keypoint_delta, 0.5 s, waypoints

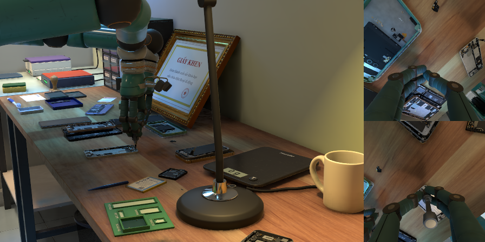R -122 330 1219, 1 100 0, -34 1 -94, 4, tips 0 -10 145, 12 9 146, -12 13 145. L -137 353 1381, -20 95 -23, -34 -29 -90, 0, tips 0 6 145, 12 -4 146, -12 -3 146. Base. Camera 391, -1 25 97, 100 2 0

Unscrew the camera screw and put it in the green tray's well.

R500501500498501495501501504t500521489i500490495m500478489 L501500501498500499498501499t500498499i500502499m500502500 B499500500
